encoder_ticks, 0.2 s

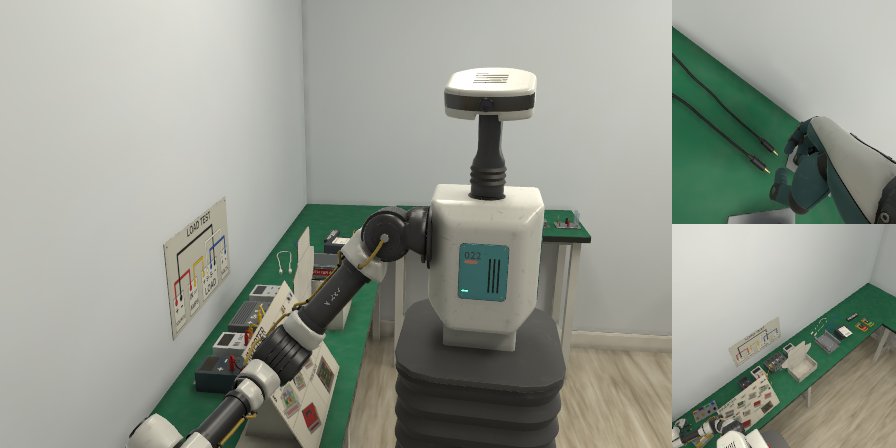R joints 10 39 68 3 -91 83, 319 -621 66, -21 8 -97, -16 -99 -4, 11, tips 17 29 107, 17 66 108, 6 44 74, -10 40 66, -21 39 60. Torso joints 451. Base. Camera 1157 -19 920, -93 -22 -30, -23 97 -1
2159,2489,2822,2081,1011,2993,11,17,29,107,17,66,108,6,44,74,-10,40,66,-21,39,60,451,0,0,2048

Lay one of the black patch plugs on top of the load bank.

2079,2484,2861,2048,1029,3097,11,17,28,106,17,66,108,6,44,74,-10,40,65,-21,39,60,451,0,0,2048
